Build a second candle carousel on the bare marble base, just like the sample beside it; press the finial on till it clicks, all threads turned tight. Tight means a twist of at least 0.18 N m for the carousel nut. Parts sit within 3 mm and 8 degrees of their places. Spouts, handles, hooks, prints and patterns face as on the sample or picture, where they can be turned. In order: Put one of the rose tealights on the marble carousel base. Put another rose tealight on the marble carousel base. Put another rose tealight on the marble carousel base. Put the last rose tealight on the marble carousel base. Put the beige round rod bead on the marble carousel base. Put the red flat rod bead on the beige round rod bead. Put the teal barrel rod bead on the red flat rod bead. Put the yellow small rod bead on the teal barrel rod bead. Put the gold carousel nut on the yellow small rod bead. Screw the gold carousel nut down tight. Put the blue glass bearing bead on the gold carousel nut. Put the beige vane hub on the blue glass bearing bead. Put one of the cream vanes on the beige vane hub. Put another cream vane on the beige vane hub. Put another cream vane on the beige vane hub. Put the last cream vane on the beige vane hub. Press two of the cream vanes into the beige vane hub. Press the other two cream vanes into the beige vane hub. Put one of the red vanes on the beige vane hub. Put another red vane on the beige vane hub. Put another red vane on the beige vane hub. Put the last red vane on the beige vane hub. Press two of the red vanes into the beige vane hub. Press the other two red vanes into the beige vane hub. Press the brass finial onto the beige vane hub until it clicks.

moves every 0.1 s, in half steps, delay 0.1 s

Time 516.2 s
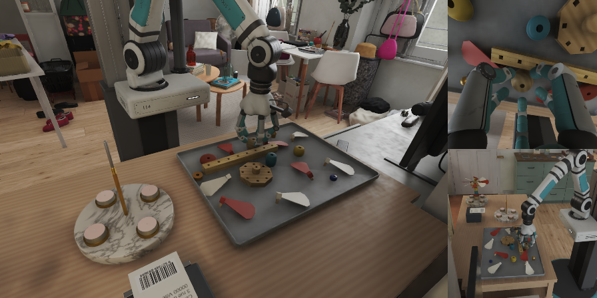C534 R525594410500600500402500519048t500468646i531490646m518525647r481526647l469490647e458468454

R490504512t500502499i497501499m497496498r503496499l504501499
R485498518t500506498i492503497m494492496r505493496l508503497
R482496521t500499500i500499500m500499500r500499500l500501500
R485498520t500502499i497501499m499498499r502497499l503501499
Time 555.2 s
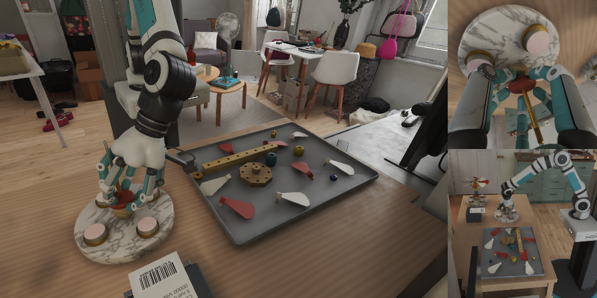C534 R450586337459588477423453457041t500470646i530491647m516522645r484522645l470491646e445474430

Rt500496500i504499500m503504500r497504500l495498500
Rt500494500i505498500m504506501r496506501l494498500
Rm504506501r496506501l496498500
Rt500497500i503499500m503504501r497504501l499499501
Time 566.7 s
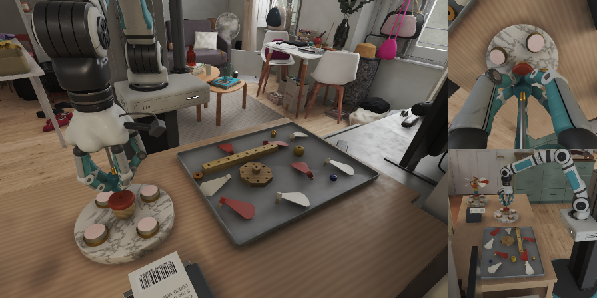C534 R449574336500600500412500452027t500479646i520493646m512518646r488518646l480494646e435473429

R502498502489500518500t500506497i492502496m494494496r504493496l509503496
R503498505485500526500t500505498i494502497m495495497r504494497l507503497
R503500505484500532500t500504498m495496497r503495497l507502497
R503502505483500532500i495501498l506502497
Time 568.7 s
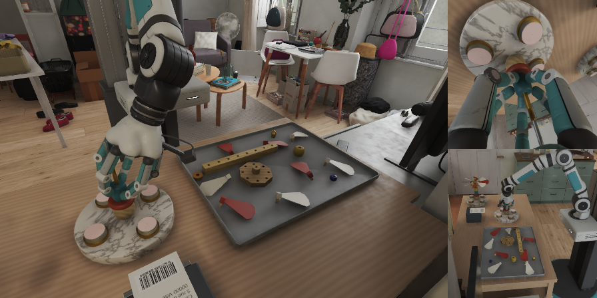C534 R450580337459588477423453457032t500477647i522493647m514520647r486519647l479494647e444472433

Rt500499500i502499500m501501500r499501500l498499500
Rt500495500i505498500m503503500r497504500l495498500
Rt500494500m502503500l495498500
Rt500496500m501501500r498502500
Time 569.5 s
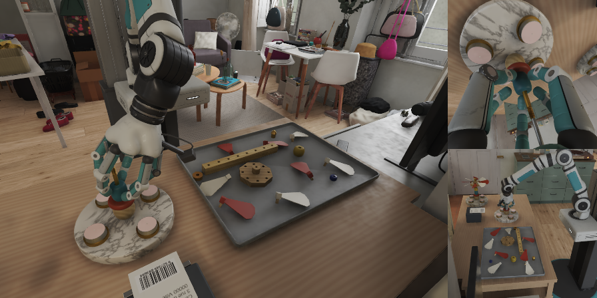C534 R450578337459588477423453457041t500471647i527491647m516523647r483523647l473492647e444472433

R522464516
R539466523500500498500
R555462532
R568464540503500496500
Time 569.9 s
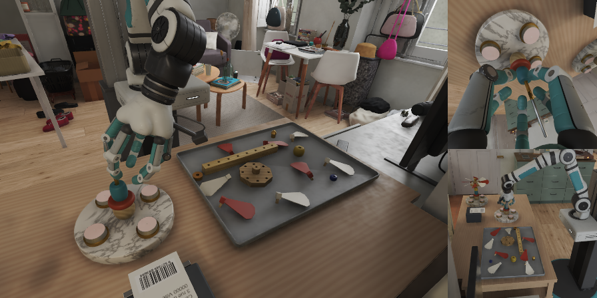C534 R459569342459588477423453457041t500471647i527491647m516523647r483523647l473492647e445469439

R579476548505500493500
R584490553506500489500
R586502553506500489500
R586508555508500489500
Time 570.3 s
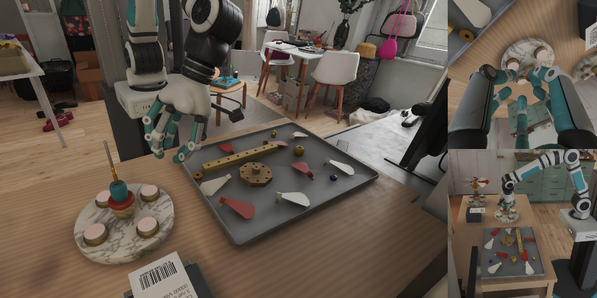C534 R475566351465591480420459456041t500471647i527491647m516523647r483523647l473492647e447468443

R586510553508500489500
R586510553506500489500
R586512555506500489500
R586512555506500487500
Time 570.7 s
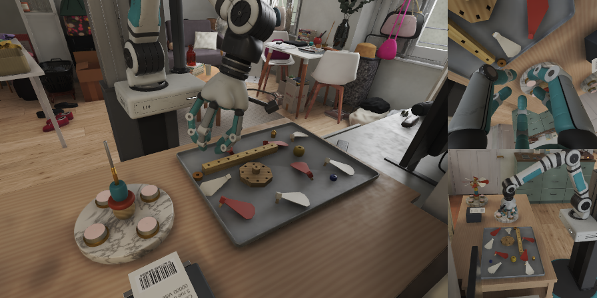C534 R495569363471595484417467454041t500471647i527491647m516523647r483523647l473492647e452469444

R584514553506500487500
R584514553506500489500
R584514553506498489500
R584516553506498489500
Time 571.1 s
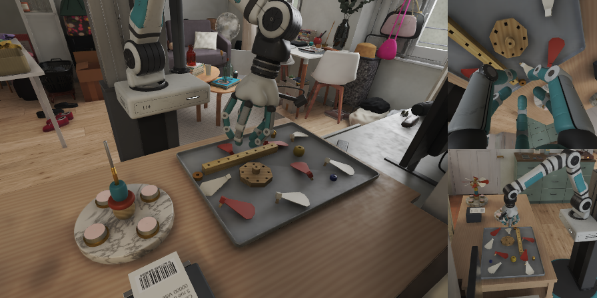C534 R515572375479597488415476452041t500471647i527491647m516523647r483523647l473492647e458471445

R584518555506500489500
R584518555508500487500
R584520555508500487500
R582524552506500489500
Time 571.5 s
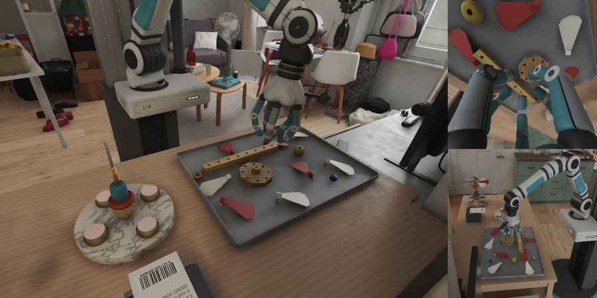C534 R535577388487599493414486451041t500471647i527491647m516523647r483523647l473492647e465474446

R582526552506500489500
R578532552506500489500
R573542549506498487500
R556546540504498489500
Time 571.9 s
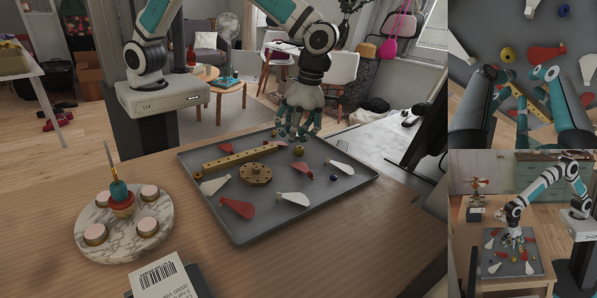C534 R554584399495600497413494450041t500471647i527491647m516523647r483523647l473492647e474479446

R534544524503500492500
R514532513503500494500
R501514504
hold
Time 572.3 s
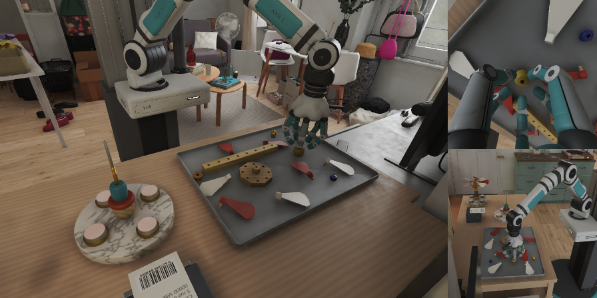C534 R561593404499600500413499450041t500471647i527491647m516523647r483523647l473492647e480483446

hold
hold
R498498500
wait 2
R496508499t500499500i501500500m501501500r500501500l499499500
R496520499
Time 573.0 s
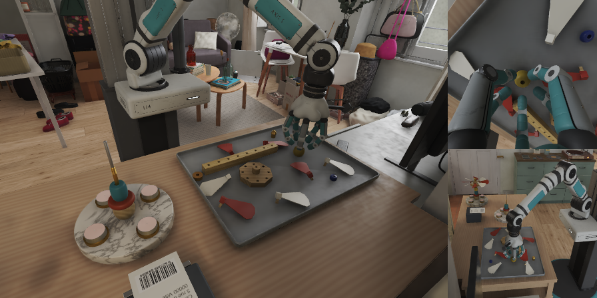C534 R561593404500600500413500450041t500471647i527491647m516523647r483523647l473492647e480483446

R496524499
R498520500
R498516500
R496516501
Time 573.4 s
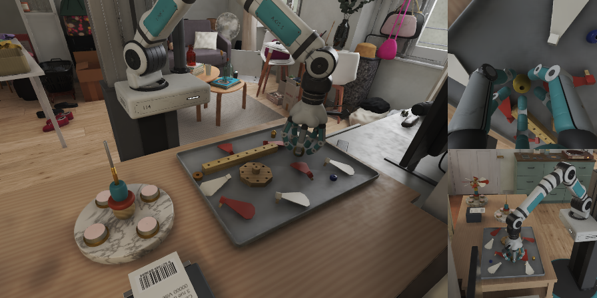C534 R561598404500600500413500450043t500470647i528491647m517524647r483524647l472491647e482485445

R496510501
hold
hold
Rt500502500i497501500m499498500r501498500l502501500
Rt500505500i494502500m497495500r503495500l505502500
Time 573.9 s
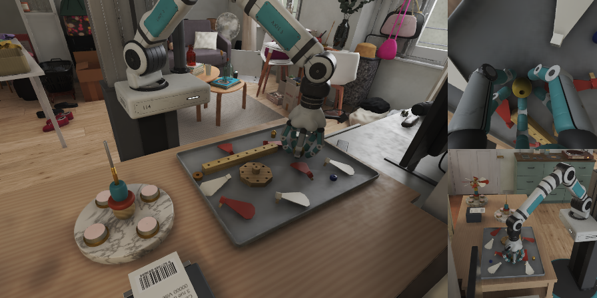C534 R560600404500600500413500450043t500470647i528491647m517524647r483524647l472491647e483485445

Rt500509500
Rt500505500i494502500m496495500r504495500l505502500
Rt500505500i494502500m496495500r504495500l505502500
Rt500501499i498501499m499498499r502498499l501500499
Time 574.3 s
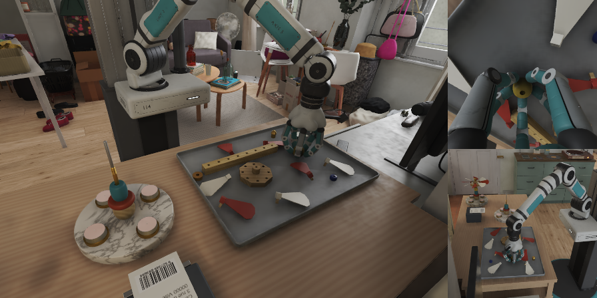C534 R560600404500600500413500450031t500477647i522493648m514519648r486519648l478493647e482485445

Rt500505497i494502496m496495496r504494496l505502497
Rt500508496i489504494m493491494r507491494l510503495
R498494500t500510496i487504493m492489493r508489493l512504494
R498472500t500509496i488504494m493490494
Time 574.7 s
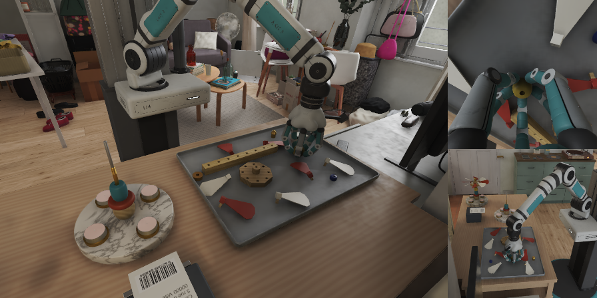C534 R560600404500600500413500450029t500478646i521493647m513518647r487518647l479493646e483485445

R496448499
R489434496
R478432488
R452434474
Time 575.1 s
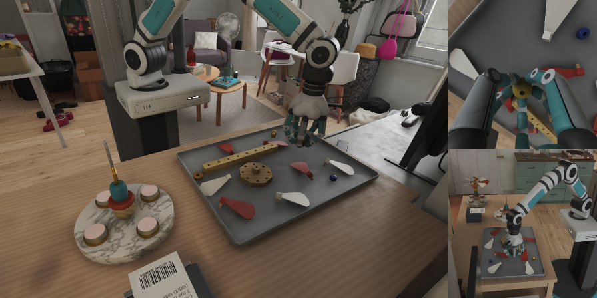C534 R559589403500600500414500450028t500478646i521493647m513518646r487518647l479493646e479482446

R430440460
R417446451500502500500
R411452450
R409454448
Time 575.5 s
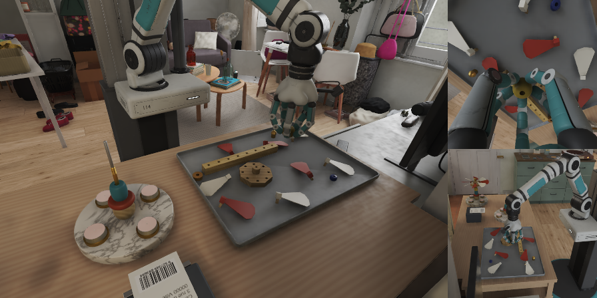C534 R544577394500600500413500451028t500478646i521493647m513518646r487518647l479493646e468475447

R411454449
R411456449
R412454447
R410454446
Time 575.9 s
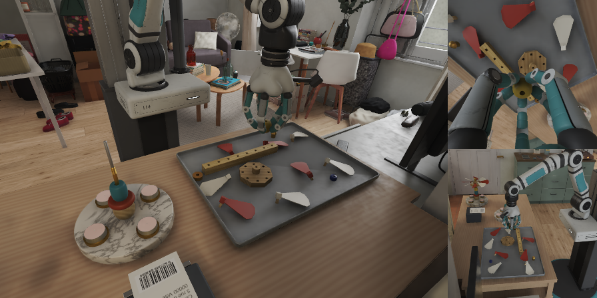C534 R524567382500600500413500451028t500478646i521493647m513518646r487518647l479493646e456469448

R411454449
R411454449
R412454447
R412454447500502500500
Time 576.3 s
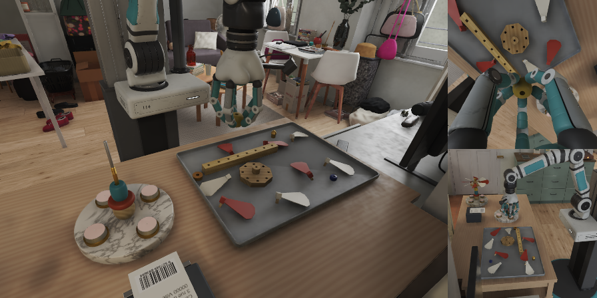C534 R505557370500600500413500451028t500478646i521493647m513518646r487518647l479493646e447466449

R412456447
R410456446
R410458446
R410462446
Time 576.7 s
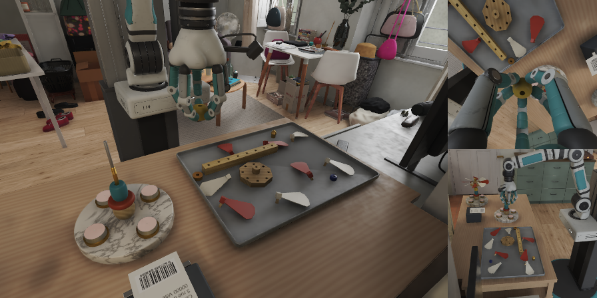C534 R483546357501600500413501451028t500478646i521493647m513518646r487518647l479493646e440466447

R410466446
R408472446
R406480446
R408494446
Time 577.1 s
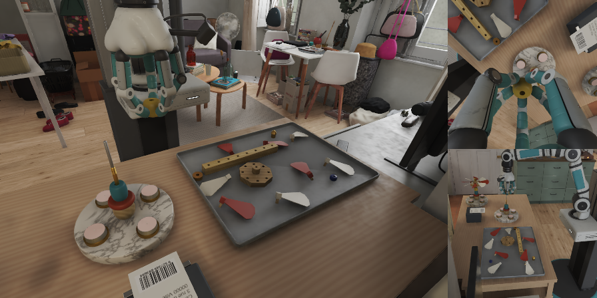C534 R463540344501600500413501451028t500478646i521493647m513518646r487518647l479493646e437467442

R415510451
R437528465
R463534482
R483522493
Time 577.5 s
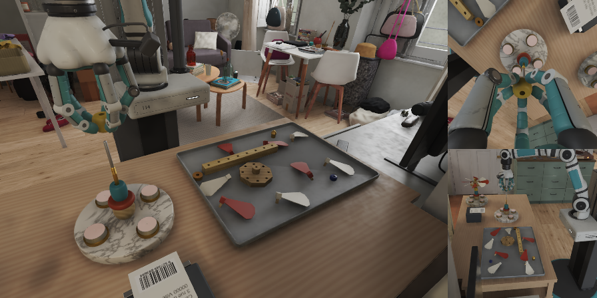C534 R450545336501600501413501451028t500478646i521493647m513518646r487518647l479493646e434469437

hold
hold
Ri488503494m494490495l511503495
hold
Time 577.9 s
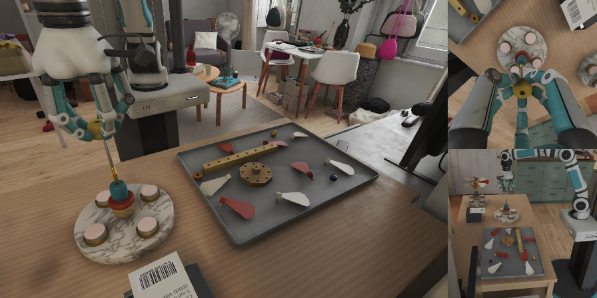C534 R449547336500600500413500451028t500478646i521493647m513518646r487518647l479493646e434469436

hold
hold
R501500504
hold
R500498502
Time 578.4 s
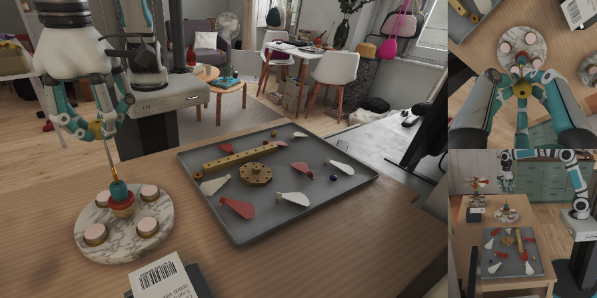C534 R449547336500600500413500451028t500478646i520493647m513518646r487518647l479493646e434469436

hold
hold
R500506502500502500500
R500514502
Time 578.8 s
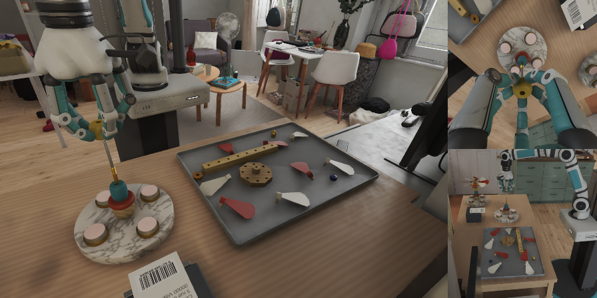C534 R449547336500600500413500451028t500478646i520493647m513518646r487518647l479493646e434469436

R500518502
R498520502
R498536502
R500554502
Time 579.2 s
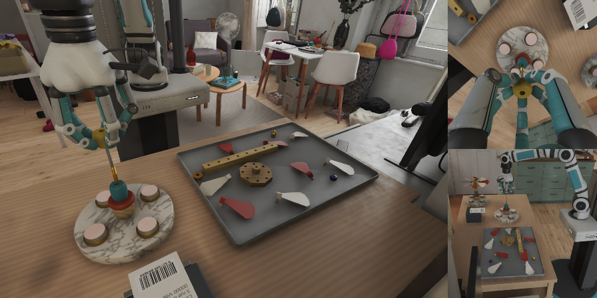C534 R449552336500600500412500452028t500478646i520493647m513518646r487518647l479493646e434470435

R500552502
R500542502
R498538502i488504494l510502495
R498540502
